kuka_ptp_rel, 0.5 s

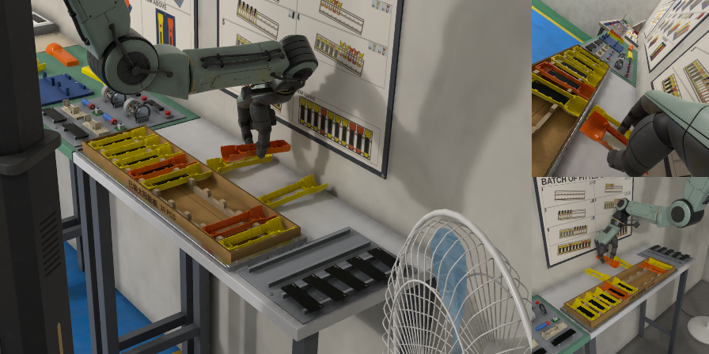R joints 40 14 74 37 -87 -91, 514 -203 76, 1 -1 -100, 66 75 0, 16, tips 19 31 148, 20 80 150, 9 53 78, -13 49 71. Torso joints 829. Base. Camera -1048 -806 870, 83 31 -46, 36 -93 2

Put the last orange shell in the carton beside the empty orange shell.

PTP_REL {A1 -0.30, A2 -16.12, A3 19.77, A4 -9.84, A5 20.36, A6 37.56}
GRIP(0.8)
SET_index({index_x 1.0, index_y -0.2, index_z -0.5})
SET_middle({middle_x 0.0, middle_y 0.5, middle_z -1.4})
SET_ring({ring_x -0.1, ring_y 2.7, ring_z -2.9})
